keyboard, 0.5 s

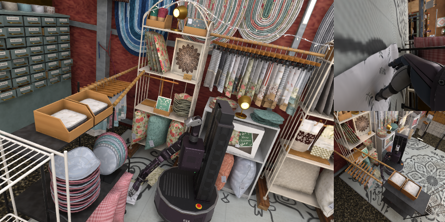R -88 1495 1389, -60 80 -6, 3 -5 -100, 78, tips 13 -7 104, 18 82 106, 3 86 105, -10 86 102, -23 83 88. Camera 1511, 7 42 91, 99 -16 0

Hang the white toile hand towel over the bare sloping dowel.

> f4 x15 thumb 0 6 1 index 0 -1 0 middle 0 -6 0 ring 0 -5 0 little 0 -6 2
